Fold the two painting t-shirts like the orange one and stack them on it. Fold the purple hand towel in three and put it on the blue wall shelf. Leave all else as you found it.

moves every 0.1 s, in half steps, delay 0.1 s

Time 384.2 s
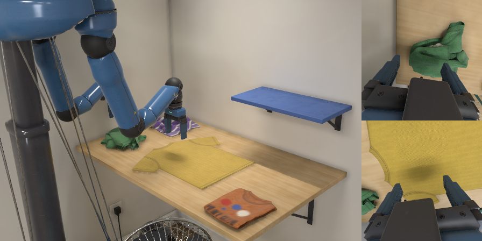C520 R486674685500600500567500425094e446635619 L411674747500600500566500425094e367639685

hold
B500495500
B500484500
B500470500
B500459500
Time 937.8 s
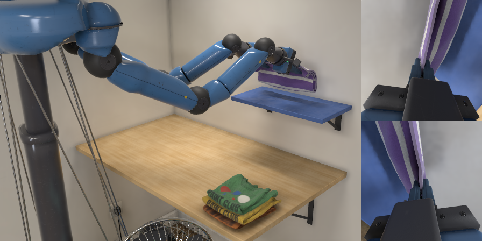C520 R612595651570550550535414537008e508603589 L586595680571550550465586463008e474601651

hold
hold
hold
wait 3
R506498504500498498500 L506498506
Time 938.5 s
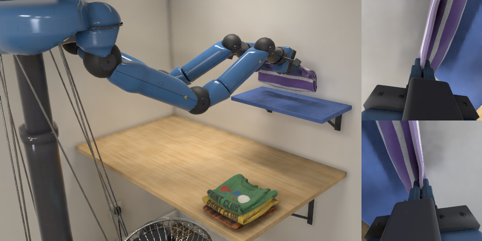C520 R612595651570550550535414537008e508603589 L586595680570550551466586463008e473602651

R513500511 L513500513
R517502515502500498500 L517502515502498498500
R519504517 L517506517
R517508517502498496500 L517508517502500496500
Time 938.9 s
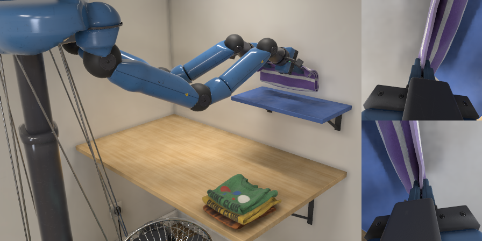C520 R616596654571549551534413536008e509599590 L590596683570549552466587464008e475598652

R517512515502498496500 L517510517502500496500
R515516513 L513516513
R511520511 L511520511
R508526506500500500500 L508526508500498502500
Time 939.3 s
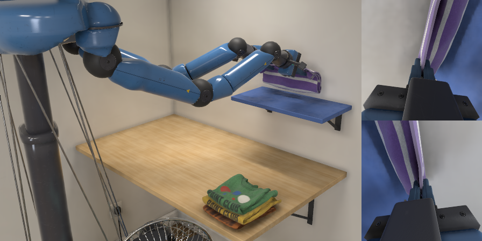C520 R619599657571548552533413536008e510597591 L593599686571548552467587465008e476597654

R502528502498500504500 L502530504498498504500
R492528494494500508500 L492528494496500506500
R483524485491498509500 L481524485491500509500
R477520481491498509500 L475520478491500511500
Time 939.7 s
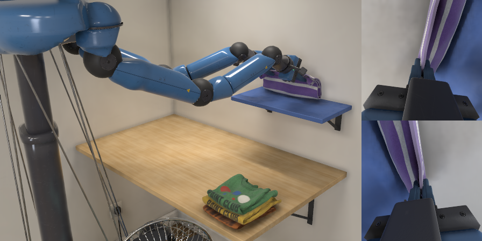C520 R619606656568553551537415538008e510596591 L593605686569552551464585462008e476597654

R475520478491500511500 L475520478491500511500
R479520481491500511500 L479520481491500511500
R481518485491500511500 L483518485489500511500
R483520485489500513500 L483518487489500513500
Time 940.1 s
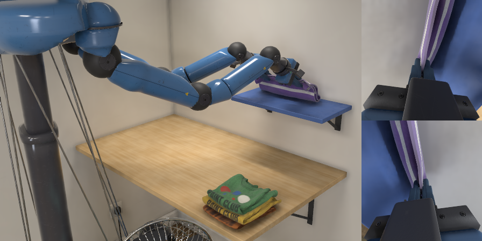C520 R614610652564561548543421543008e509600590 L588610681564561547456579457008e475599653

R485520487489500513500 L483518487491498513500
R485516487489500513500 L483518487491498513500
R485516487489500513500 L485518487489500513500
R485516487491500513500 L485516489489500513500
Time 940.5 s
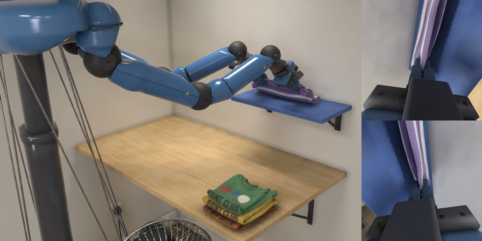C520 R611614649558570543550429549008e509599590 L585614678557570543450572452008e475599653

R485516487491500513500 L487516489491500513500
R487516489489500511500 L487516489491500513500
R489516491489500511500 L489516491491500511500
R491514491491500511500 L491514491491500511500
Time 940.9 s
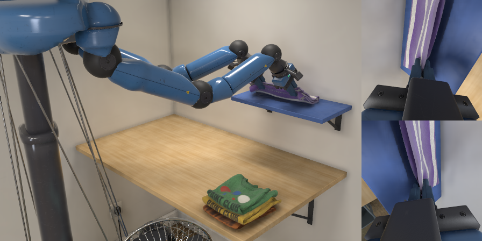C520 R608618646550578537557438554008e510597591 L582618676550578537443562447008e476596653

R491512491491500513500 L490512493491500511500
R492512492491500511500 L490510493491500511500
R492510494491500509500 L490512493491500509500
R492510496493500510500 L492512494493500510500
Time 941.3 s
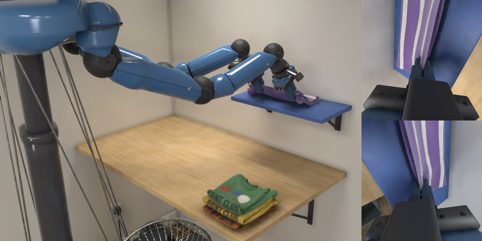C520 R606621645544584532562446557008e512594591 L580621674544584532438554443008e477594654

R494508496493500510500 L494508496493500510500
R494508496493500510500 L494506496494500508500
R494508496494500508500 L494508498494500508500
R496506498496500506500 L496506498496500508500
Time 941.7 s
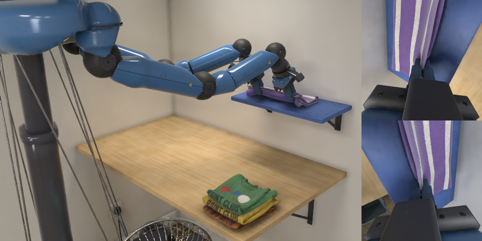C520 R605623644538588529565452559008e513590592 L579623673539588529435548441008e479591655

R496504498496500506500 L498504498496500506500
hold
L498500500
hold
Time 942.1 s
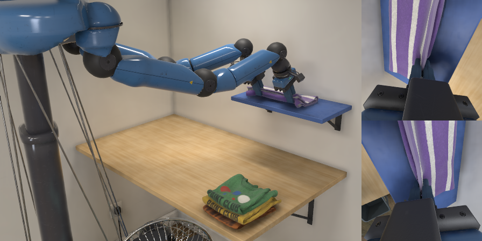C520 R605624644536589527566455560008e514588592 L579624673537589527434545440008e479589655

hold
L498500500
R500500498500500500510 L498500500500500502510
R498500498498500502506 L496500498498500504506
R494502496496500506514 L494500496496500506514
R492500496494500508500 L494500496494500508500
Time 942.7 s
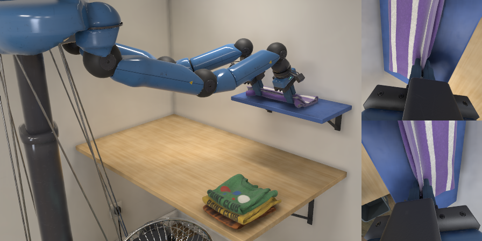C520 R605624644535590526566456560018e514587593 L578624673535590526433544440010e480588655

R492502494494500508516 L492500496494500508512
R492500494496500508500 L490500493496500508500
R491498491496500508521 L491500491496500508509
R491498491496500508500 L492498492496500506500
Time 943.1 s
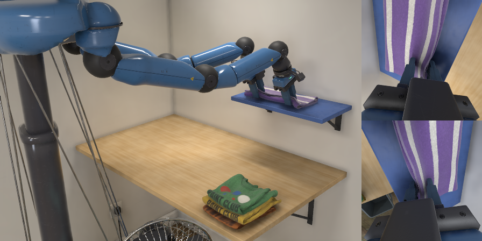C520 R603624642530593523569462562037e515584593 L577624671530593523431537438036e481585655

R490498493496500506508 L491498491496500504508
R490498493 L490498493496500504500
R490498493498500502504 L490498493498500504504
R492498494498500504500 L492496494498500504500
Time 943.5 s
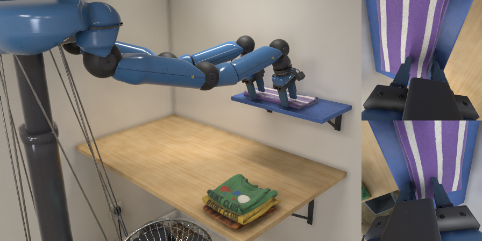C520 R601624641527594520570466563046e515583593 L575624670527594520430534437046e481585656

R492496494498500504500 L492498492498500504500
R492498492496500504500 L492498494498500504500
R491498491496500504500 L491498491498500504500
R489498491498500504500 L489496491496500504500
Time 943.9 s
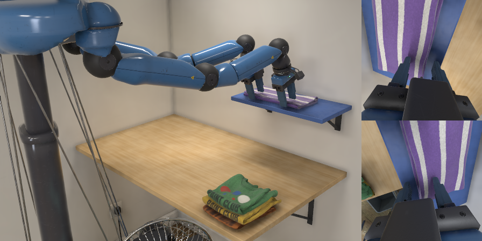C520 R600624639524595518571470564050e515583593 L573624668524595518429530436050e481584655

R485498489498500504500 L485498489
R485498487 L485498489498500502500
R485498487 L485498485500500502500
R485494485 L485494485
